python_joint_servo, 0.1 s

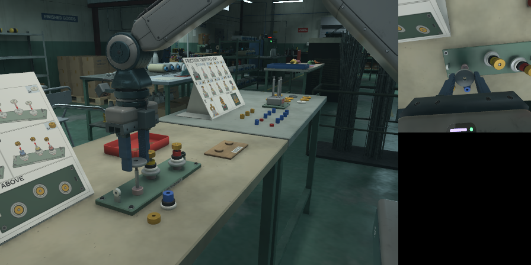R joints 4 38 13 85 -9 58 13, 632 53 88, -1 1 -100, -2 -100 -1, 45. Torso joints 492. Base. Camera 232 543 326, 44 -86 -27, -89 -46 0
arm.servo_j([0.062, 0.668, 0.229, 1.491, -0.158, 1.009, 0.228])
arm.gripper.move(0.045)
torso.move(0.492)
base.move(0.000, 0.000, 0.000)

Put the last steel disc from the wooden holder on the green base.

arm.servo_j([0.062, 0.675, 0.227, 1.495, -0.160, 0.998, 0.228])
arm.gripper.move(0.035)
